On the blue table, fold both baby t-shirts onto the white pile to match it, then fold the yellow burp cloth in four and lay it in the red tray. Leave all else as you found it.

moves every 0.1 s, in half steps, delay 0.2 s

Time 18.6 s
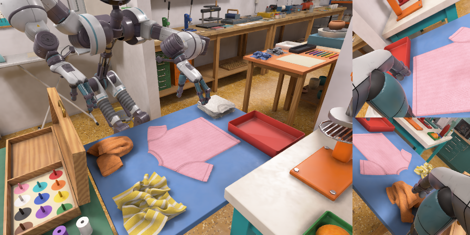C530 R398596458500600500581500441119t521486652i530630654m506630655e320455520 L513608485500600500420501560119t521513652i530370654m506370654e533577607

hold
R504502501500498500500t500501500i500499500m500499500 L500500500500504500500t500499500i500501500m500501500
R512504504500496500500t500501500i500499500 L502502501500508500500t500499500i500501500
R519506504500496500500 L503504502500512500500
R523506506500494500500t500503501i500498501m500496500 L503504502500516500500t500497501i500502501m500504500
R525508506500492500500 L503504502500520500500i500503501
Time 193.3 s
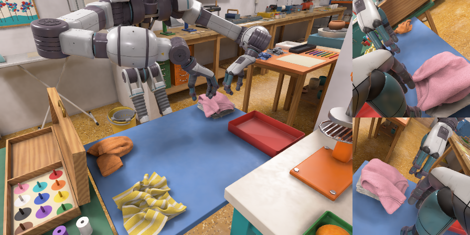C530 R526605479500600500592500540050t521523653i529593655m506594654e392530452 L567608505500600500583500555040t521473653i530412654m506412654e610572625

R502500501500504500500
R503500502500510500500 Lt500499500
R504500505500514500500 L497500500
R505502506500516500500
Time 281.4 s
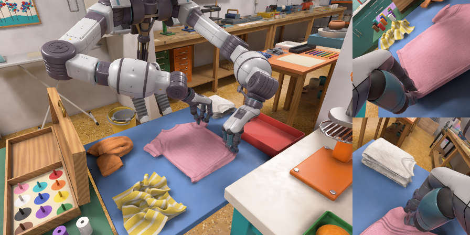C530 R524632472506600503588493547000t522548654i531566656m504559654e390551455 L552631421507600499581495558000t522445651i530429656m506437653e573569545

R471478482505500493500e463490508 L484492488508500489500
R471482482505500493500 L484494488506500487500
R474486482 L485494490504500491500
R478492487504500498500 L487498494505500493500
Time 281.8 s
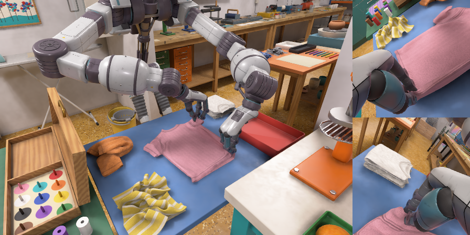C530 R519627468509599505588489547000t522548654i531566656m504559654e383549457 L549629419512599509580485558000t522445651i530429656m506437653e566564537

R487494491 L493500495
L497500498501500498500
hold
hold
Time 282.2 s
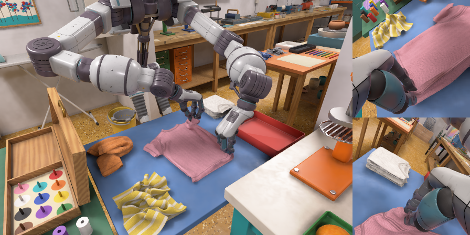C530 R515624465512599508588486546000t522548654i531566656m504559654e377548458 L546628417517598512579480557000t522445651i530429656m506437653e563561534

hold
R498502499
R490502493501500498500 L495502497501500498500
R482502487503500495500 L490504493503500495500
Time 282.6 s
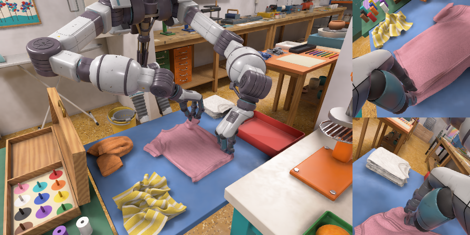C530 R515624465511599508588486546000t522548654i531566656m504559654e378548458 L547628417517598512579479557000t522445651i530429656m506437653e563561534

R474506482505500493500 L483506490505500493500
R471510479506500492500 L479506488504500491500e475484477
R469516481506500492500 L481510489505500489500e473480476
R472518480506500492500 L483510490506500492500e470480476
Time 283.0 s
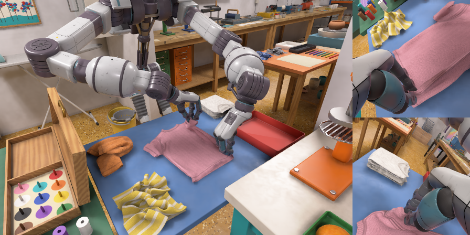C530 R512625463514599509587483546000t522548654i531566656m504559654e374549460 L545629416520597514579476557000t522445651i530429656m506437653e560560531

R476524485505500493500 L484512491505500493500e469486478
R480526486 L487512491505500493500e472486480
R484528488501500498500 L490512493503500495500e477488484
R489524492501500498500 L493510495502500497500e481492489
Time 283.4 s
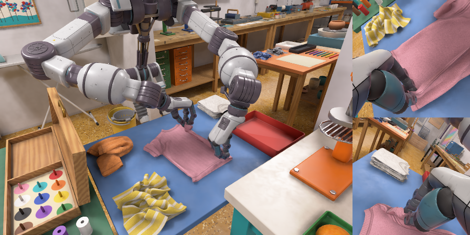C530 R506628460519597513586477545000t522548654i531566656m504559654e369553463 L542631414525595517577470556000t522445651i530429656m506437653e553556526

R495512497 L498504496e489494495
Le497498498
hold
L500498500
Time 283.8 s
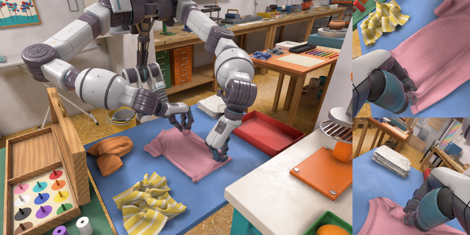C530 R503633457521597514586475545000t522548654i531566656m504559654e367555464 L540633413528594519576466555000t522445651i530429656m506437653e549554523

hold
R498500499i497471487 Li499528488
R497500498t503529488i497479491m503495497 L495500497t503480491i499521491m500505497
R495500497499500502500t501516495i498489496m502499499 L492500494t501495498i500511496m500499500
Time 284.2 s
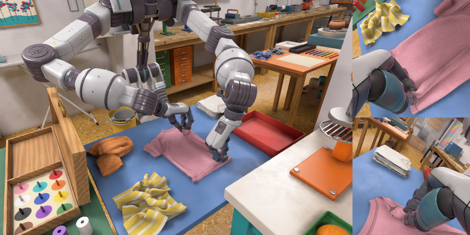C530 R503633458521597514586475545000t522548654i531566656m504559654e367555464 L540633413528594519576466555000t522445651i530429656m506437653e550554523

R495500497498502503500t499502499i498503500m501507501 L490500493t500509501i500500498m499492501
R495500497498502503500t499504499i493504500m501504500 L490500493t500508502i500503499m500494502
R495500497498500503500t501499499i496503498m501505499 L490500493t499511502i500499499m500492502
R493500495498500503500t501501500i497500498m501502500 L490500493497500500500t500507501m500496501
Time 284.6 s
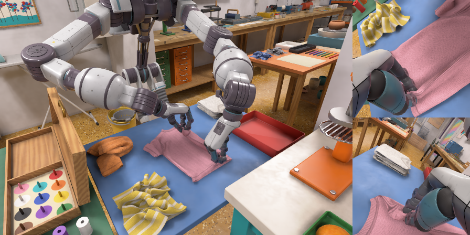C530 R502633457520597513586477545000t520549654i532567656m505565655e367554464 L538633412528594519576466555000t521449652i530430655m506433653e547554522

R495500497498500503500t501497500i497502498m501505500 L490500493t500506500i500494500m500495500
R495500497497500505500e503486495 L490502493499500502500t501500500i500498500m500499500
R495498497497500505500t502494499i499505498m500507499 L489500495499500502500t500502500i500496500m500497500
R495498497498500503500t501497499i501503500m499501500 L489500495499500502500t500501500i500499500
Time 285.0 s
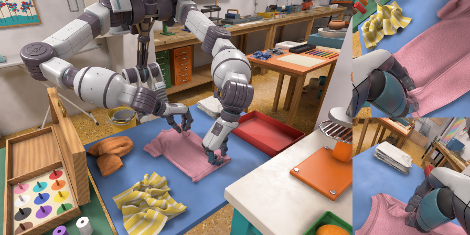C530 R501634456517598511587479545002t521547654i528570654m506570655e366553464 L536633410528594518576467556011t521458653i530427654m506427655e546554522

R494502498498500503500t500495500i502504501m499503500 L492502494499500502500t500505500i500495500m500495500
R495500497497500505500i502503502m500502501 L490500493498500503500t500501500i500499500m500499500
R495498497497500505500t500493500i501506501m500506500 L492498494t500504500i500496500m500497500
R497498498498500503500t500498500i500502501m500502500 L492500494499500502500t500501500i500499500m500499500
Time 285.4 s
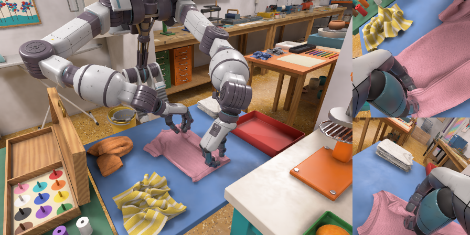C530 R500633455514599509588483545011t522542653i529574654m506574654e367551463 L534633409526595518577468556017t521460653i530424654m506423655e543554521

R497498498498500503500t500496500i500504500m500504500 L490498493498500503500t500505500i500495500m500495500
R495498497497500505500t500499500i500501500m500502500 L490496493t500501500i500499500m500499500
R495498497t500495500i500505500m500505500 L492496494499500502500t500504500i500496500m500496500
R497496498498500503500t500492500i500507500m500507500 L492496494499500502500t500506500i500494500m500494500
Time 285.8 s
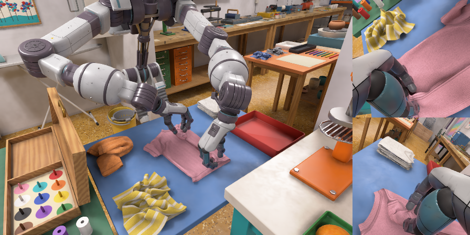C530 R499633454511599507588487546020t521538653i530578655m506578655e367550463 L532633408524596516577471556023t521464653i530420654m506420655e541554520

R497498498 L497500498499500502500
Ri500504500m500504500
hold
hold
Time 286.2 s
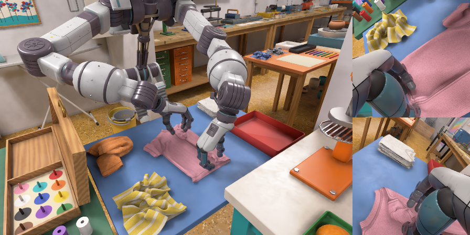C530 R498632454509599506588489546034t521531653i530585655m506585655e367549462 L531633407523596516578472556034t521469653i530414654m506414655e540553519

hold
hold
R501486498498500503500t500499500i500501500m500501500 L499484502498500503500t500501500i500499500m500499500
R501470498498500506500 L500466503497500505500e546490515
R501456496497498508500t500498500i500502500m500502500 L504454508495500507500t500502500i500499500m500499500e562480519
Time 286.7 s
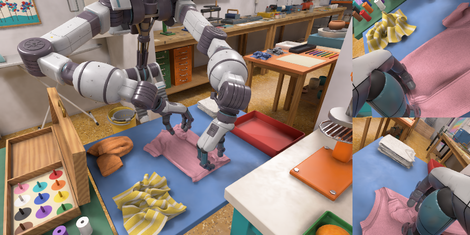C530 R498632454509599506588489546035t521530653i530586655m506586654e367549463 L530632407523596515578472557035t521470653i530414654m506414655e540554520

R499452492494498508500 L505452513494500508500e566478525
R493456485495500507500t500498500i500502500m500502500 L505456518493500510500t500502500i500498500m500498500e569486531
R491460479498500506500 L505460521493498510500i500499500m500499500
R485468470499500504500 L508470527496498509500t501502500i500498500m500498500
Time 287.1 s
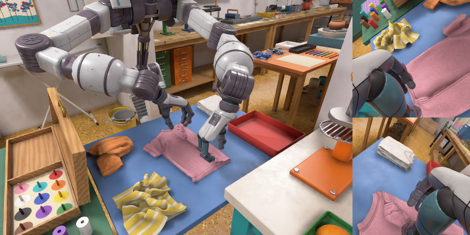C530 R498623452504600502588495547039t521528653i530588655m506588655e367544461 L531623409519598511579478557038t521471653i530413654m506413655e552550524

R481468457t500498500i500501500m500501500 L514468532496496509500
R474472450499500502500e493482500 L518470537496496509500
R471476448i500501500m500501500e493482500 L518476540496496509500t500501500i500499500m500499500
R470480445498500503500i500501500m500501500 L517482542494498508500t500501500
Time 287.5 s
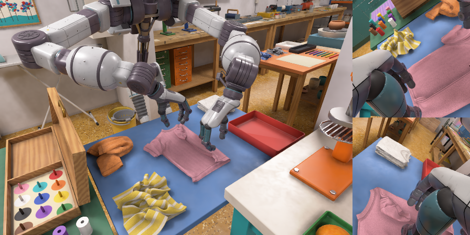C530 R494616444502600501588498547042t521527653i530589655m506589655e366541461 L533616415513599508579485560042t522473653i530411654m506411655e566550532

R469490446i500501500m500501500 L518488540495498507500i500499500m500499500
R473492452 L516494536498498506500t500501500
R477496459 L515498528498498506500
R487500476 L508500516e519500518
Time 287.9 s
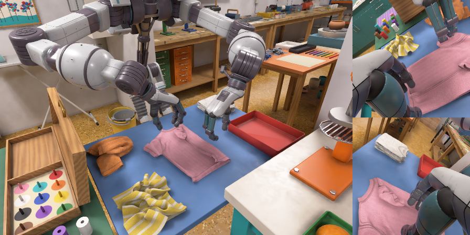C530 R487613433500600500588499547044t521526653i530590655m506590655e364538461 L536612423508600504578491562044t522474653i530410654m506410655e579552542

R496502492
hold
R498500499
hold
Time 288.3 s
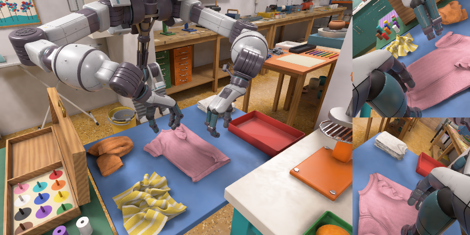C530 R485612429500600500588500547044t521526653i530590655m506591655e364538461 L538612426506600503578493562044t521474653i530410654m506409655e584552547

hold
R507500490 L500500517
R513502478 L499500536499500502500
R519504467500498500500 L500504549498500503500
R522504462i500499500m500499500e539502483 L498506555499500504500
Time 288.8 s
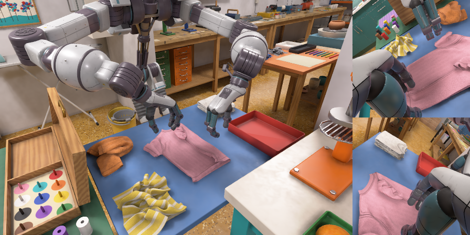C530 R485612428500600500588500547044t521526653i530590655m506591655e365538461 L537612427506600503578493562044t521474653i530409654m506409655e584552547

R526508457499498502500e544502482 L495510560499502504500
R529510452e552506483 L491512562499502504500
R531514449500498500500t500501500e556512483 L487516564498502506500
R532516447498496499500e560512484 L481518562
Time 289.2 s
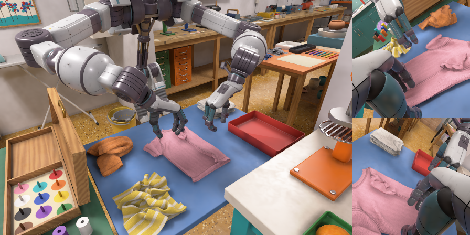C530 R490613420500600500588500548043t521526653i530590655m506590655e373540458 L537613439504600502578496562044t521474653i530409654m506409655e592555558

R536520449e565514485 L472522561499502504500
R540520447497498500500e568512487 L464522555
R540526450499498502500e575516487 L456534552500502503500
R542530451499496502500e580518490 L451538549502504501500
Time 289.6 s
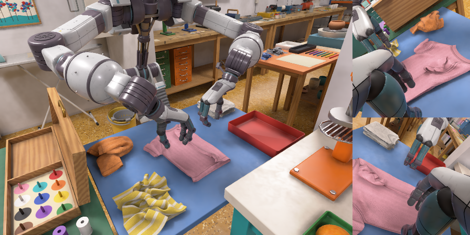C530 R497617409500600500587500550042t521527653i530589655m506590655e386542455 L532617452501600500579499561044t521474653i530409654m506409655e598559569

R541530456498496499500e578516494 L452540540502504501500
R538534463 L458542532
R530536472497498500500 L469540520499502502500
R522538479 L479538509e493516500
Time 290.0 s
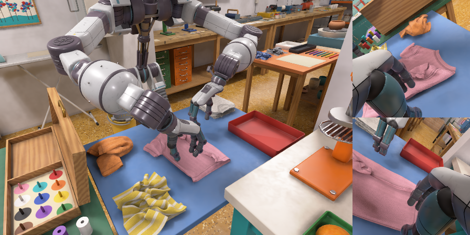C530 R506623399500600501585500552042t521527653i530589655m506590655e403546453 L522625462500600500580499560044t521474653i530409654m506409655e599563573

R513538485 L486532502500502500500
R509534491 L491526499
R503522495 L494516498
hold
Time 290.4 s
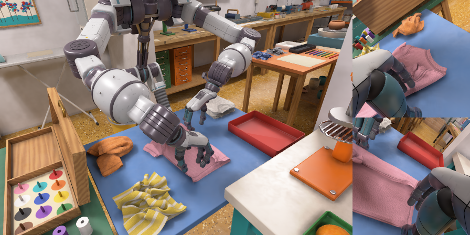C530 R511631394500600501585500553042t521527653i530589655m506590655e415550453 L517633465500600500581500559044t521474653i530409654m506409655e598567574

hold
hold
R499506504
R500514507
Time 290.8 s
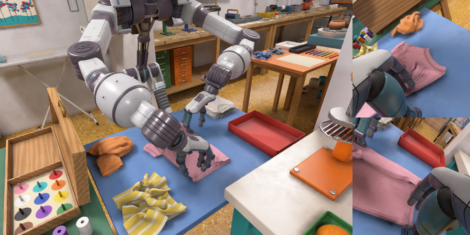C530 R511633393500600500585500553042t521527653i530589655m506590655e416552453 L517635465500600500581500558044t521474653i530409654m506409655e597568573

R500516507
R500514507
R501508506
hold
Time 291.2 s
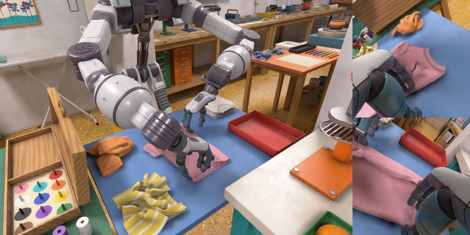C530 R511636395499600500585501553042t521527653i530589655m506590655e416553454 L517635465500600500581500558044t521474653i530409654m506409655e597568573

hold
R500500500
hold
R500502500
R500504500
R500506500
